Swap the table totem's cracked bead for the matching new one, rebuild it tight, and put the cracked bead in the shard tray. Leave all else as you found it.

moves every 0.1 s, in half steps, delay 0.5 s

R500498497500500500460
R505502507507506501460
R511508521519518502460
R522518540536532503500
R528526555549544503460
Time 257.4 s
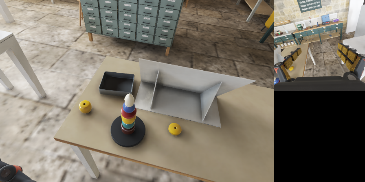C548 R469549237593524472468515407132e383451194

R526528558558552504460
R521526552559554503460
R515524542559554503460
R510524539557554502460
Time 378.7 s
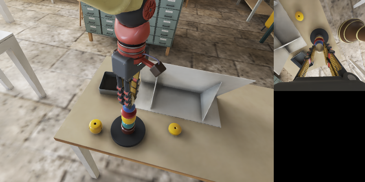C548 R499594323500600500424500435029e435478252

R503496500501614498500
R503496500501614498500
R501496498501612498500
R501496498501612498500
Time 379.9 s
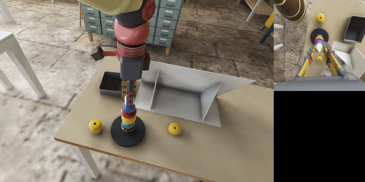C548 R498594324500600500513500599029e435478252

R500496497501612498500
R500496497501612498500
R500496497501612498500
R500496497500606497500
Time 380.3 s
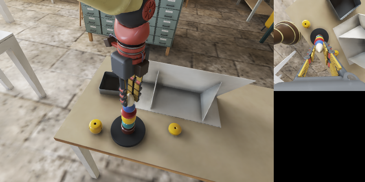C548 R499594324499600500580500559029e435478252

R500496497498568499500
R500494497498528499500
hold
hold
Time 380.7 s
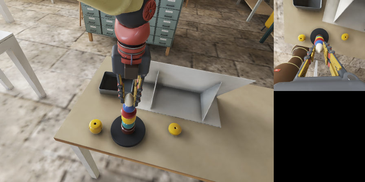C548 R499594324499600500599501484029e435478252

R498494496501504498515
R498494496501506498509
R498494496500490500500
R497494498498466499500
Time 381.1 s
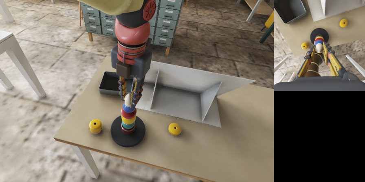C548 R499594324499600500589500454029e435478252

R498496496498432499500
R497498498500404500500
R497498498500390500500
R498496499500388500500
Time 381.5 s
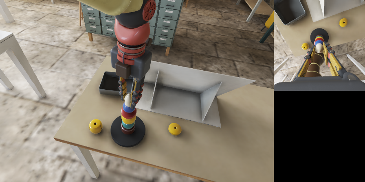C548 R499594324500600501588500452029e435478251

R497494498500388500500
R498496496500388500500
R498496496500388500500
R500496497500388500500
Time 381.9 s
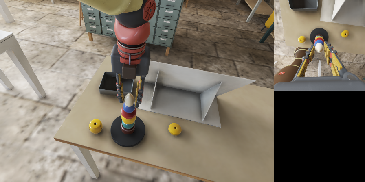C548 R499594324500600500599500513038e435478252

R500496497500388500500
R500496497500388500500
R498496499500388500500
R498496499500388500500
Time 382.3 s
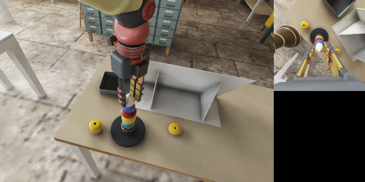C548 R499594323500600500567500574038e435478251

R498496499500388500500
R500496497498388499500
R498496499498388499500
R497496498500388500500
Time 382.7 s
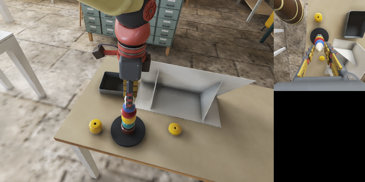C548 R499594323500600500484500599038e435478251

R498496499500390500500
R498496499500390500500
R498496499500388500500
R497496498500388500500
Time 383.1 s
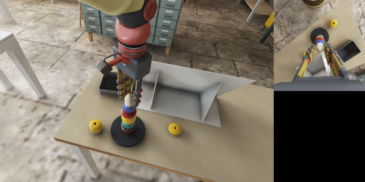C548 R499594324500600500418500557038e435478252

R497496498500388500500
R496496499500388500500
R497496500500388500500
R498496499500388500500
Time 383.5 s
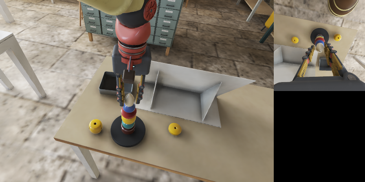C548 R499594324500600500402500482038e435479252

R497496498500388500500
R497494498500388500500
R495494496500388500500
R497496498500394500486
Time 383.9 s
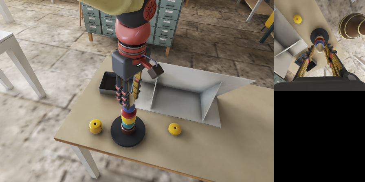C548 R499594324500600500436500423038e435479252

R497498498500424500500
R498496499500462500500
R498496496501500498500
R498496496501530498500
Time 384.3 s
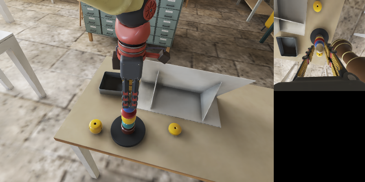C548 R499594324500600500521500402038e435479252

R497496498500566500500
R497496498502596501500
R498496499502612501500
R498496499500614500494
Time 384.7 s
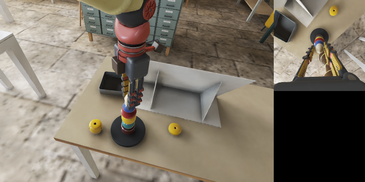C548 R499594324500600500552500414032e435478252

R497496500500612500500
R497496500501612498500
R499496502501614498500
R499496502500614500500
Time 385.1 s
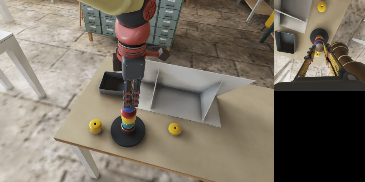C548 R499594324500600500494500400030e435478252

R499496502503612500500
R502496501503612500500
R502496501501614498500
R502496501501614498500
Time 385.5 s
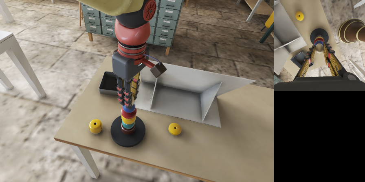C548 R499594323500600500424500435029e435479252

R502496501501612498500
R502496501501612498500
R503496500501614498500
R503496500501614498500
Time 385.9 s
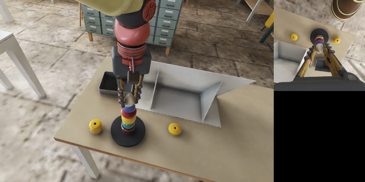C548 R499594323500600500400500509029e435479252

R503496500501614498500
R503496500501612498500
R504496498500612497500
R502496497500614497500
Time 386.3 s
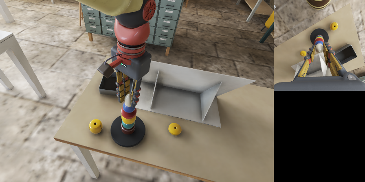C548 R498594323499600499437500578029e435479252

R502496497500614497500
R502496497501612498500
R502496497501612498500
R501496496501614498500
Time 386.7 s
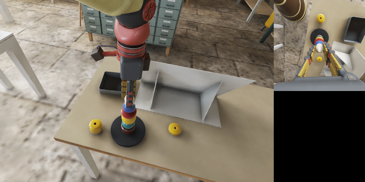C548 R498594324499600500512500599029e435479252

R501496496500614497500
R501496496500612497500
R501496496500612497500
R499496494501606498500
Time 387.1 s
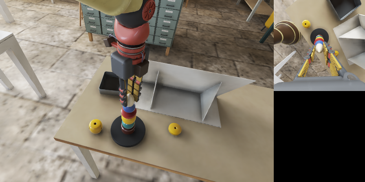C548 R498594324499600500573501568029e435479252

R498496496501570498500
hold
R498496496498504499500
hold
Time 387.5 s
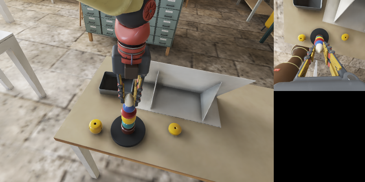C548 R499594324499600500599501484029e435479252

hold
R498496496498504499515
R498496496498506499508
R498496496498492499500
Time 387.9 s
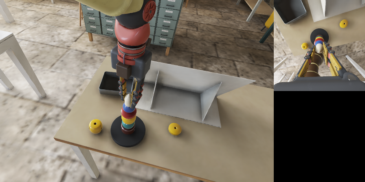C548 R499594324500600501589501455029e435478251

R498496496500468500500
R497496498500432500500
R497496498500404500500
R497496498500392500500
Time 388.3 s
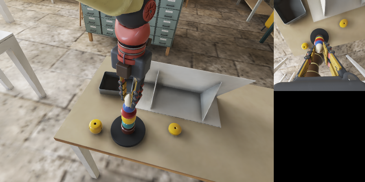C548 R499594324500600500589500453029e435479252

R498496496500390500500
R498496496500388500500
R498496496500388500500
R498496496500388500500
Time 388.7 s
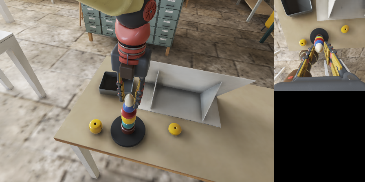C548 R499594324500600500600500494038e435479252

R500496497500388500500
R500496497500388500500
R498496499500388500500
R498496499500388500500
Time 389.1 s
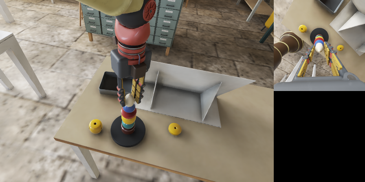C548 R499594323500600500574500567038e435479251

R498496499500388500500
R500496497500388500500
R500496497500390500500
R498496499500390500500
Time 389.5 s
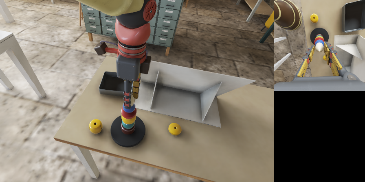C548 R499594323500600500514500599038e435479251

R497496498500388500500
R497496498500388500500
R498496499500388500500
R498496499500388500500
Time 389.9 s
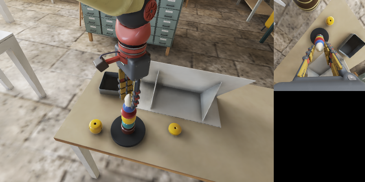C548 R499594323500600500431500573038e435479252

R497496500501388498500
R496496499501388498500
R497496498500388500500
R497496498500388500500
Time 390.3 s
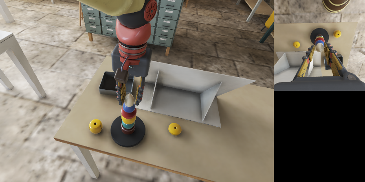C548 R499594324500600500400500502038e435479252

R498496499500388500500
R497496498500388500500
R497496498500390500500
R497496498500390500500
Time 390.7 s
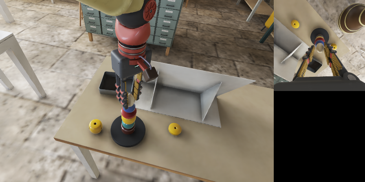C548 R499594324500600500429500429038e435479252

R497496498501394498482
R497496498501424498500
R497496498500462500500
R497496498500500500500
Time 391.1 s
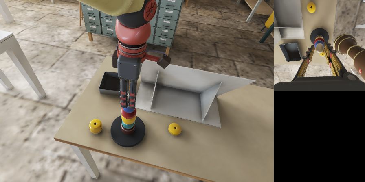C548 R499594324500600500501500400038e435479252

R498496499500530500500
R498496499500568500500
R498496499500598500500
R498496499500612500500
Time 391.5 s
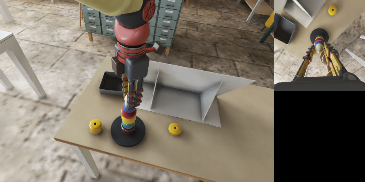C548 R499594324500600500552500415031e435479252

R500496500501616498500
R500496500501616498500
R500496500501616498500
R500496500501616498500
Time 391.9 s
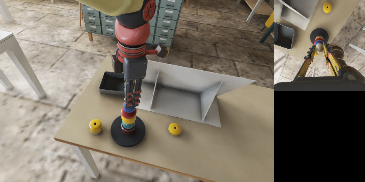C548 R499594324500600500513500401029e435479252

R500496500501616498500
R500496500501616498500
R502496501501614498500
R502496501501606498500
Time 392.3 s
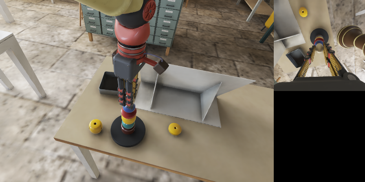C548 R499594323500600500437500422029e435479252

R503496500501594498500
R503496500501578498500
R503496500501564498500
R503496500501550498500
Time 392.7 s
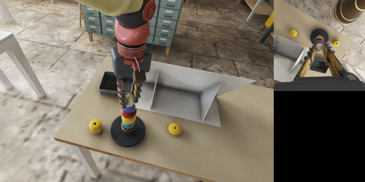C548 R499594323500600499400500493029e435479252

R501496498501538498500
R501496498501524498500
Re505492507
hold
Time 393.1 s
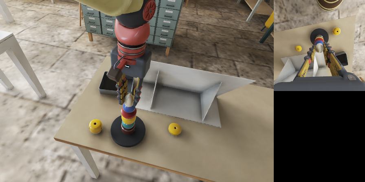C548 R499594323499600499410500543029e435479252

hold
hold
R497496498500500500500
hold
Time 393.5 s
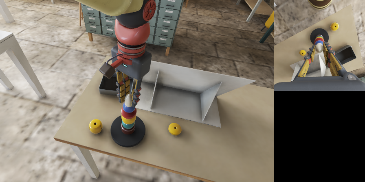C548 R499594323500600499421500561029e435479252

hold
hold
R498496496500500500516
hold
hold
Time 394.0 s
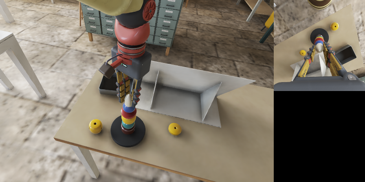C548 R499594323500600499421500561029e435478252

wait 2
R498496499
R497494500
R498482499501502498500
R501462498
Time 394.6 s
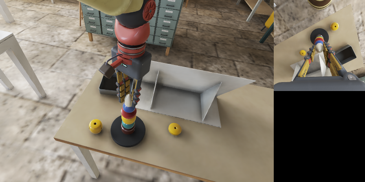C548 R499594323500600499421500561030e435478252

R500442497501502498500
R497432498501500498531
R484444495502480497500
R469464494503456492500
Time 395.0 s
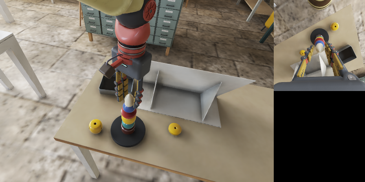C548 R499594324499600499421500561045e435478252

R458482492504440488500
R457492494505434484500
R459500494505430484500
R464508494504426482500
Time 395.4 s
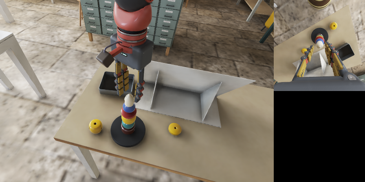C548 R499583323501600500421500561045e432473248

R467516494500424480500
R464526494499426479500
R461534495496426476500
R458540495494426475500
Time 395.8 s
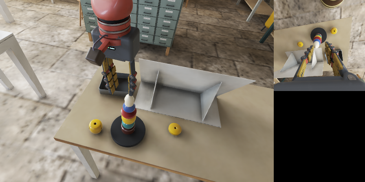C548 R491580323509599506403508523045e423466243

R458546492493428474500
R457554494493428474500
R458556492491430473500
R461554495489432471500
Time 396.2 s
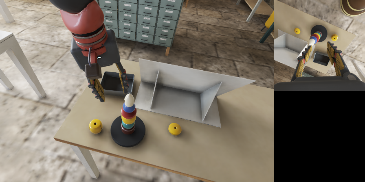C548 R484585322518597513407521471068e416462239

R464550494488432470500
R465548496485432468500
R465552493483434466500
R461558495483438466500
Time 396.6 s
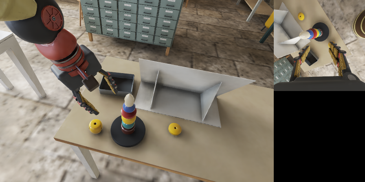C548 R476596321528594520440533427076e412463239

R464560494481438465500
R468554495480438464500
R477546497478440463500
R484540500480444464500
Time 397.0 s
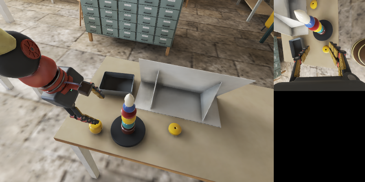C548 R469607321537589526489532406076e408468240

R493536502487462475500
R502532501496484489500
R506520502
hold
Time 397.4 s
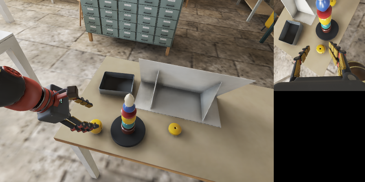C548 R462620320545583532538514409076e403480238

R501498498
hold
hold
R502510501
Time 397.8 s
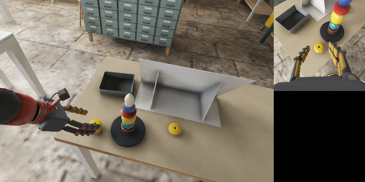C548 R460627321549580536559500419076e401487238

R505528504
R509546505
R509552507500500500493
R508546503
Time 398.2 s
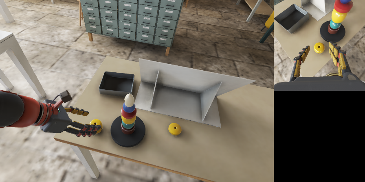C548 R461628321549579536559500419076e402489238

R505532504
R502514501
hold
hold
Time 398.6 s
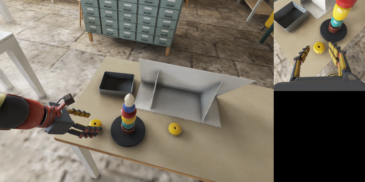C548 R462635322549580536559500419076e404496241

hold
hold
hold
hold
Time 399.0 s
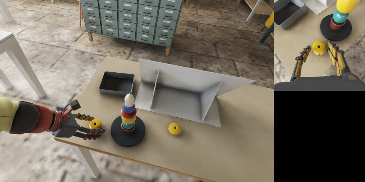C548 R463642323549580535559500419069e405500243

R501498498
hold
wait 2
R498496499500500500476
hold
